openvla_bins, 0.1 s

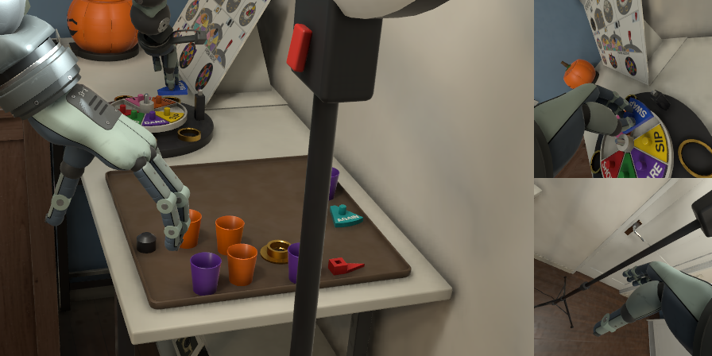R -121 34 708, -6 90 44, 99 10 -6, 81, tips 13 -10 103, 18 89 104, 3 90 105, -11 90 102. L -186 -186 1725, 8 86 51, 8 50 -86, 4, tips 12 -32 104, 20 -50 105, 4 -49 104, -8 -37 47. Base. Camera 707, 6 -90 -44

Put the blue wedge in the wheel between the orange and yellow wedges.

128 128 128 128 128 128 255 128 128 128 128 128 128 128 128 128 128 128 128 128 133 132 128 128 128 0 129 127 128 128 128 128 128 128 128 128 128 128 128 128 128
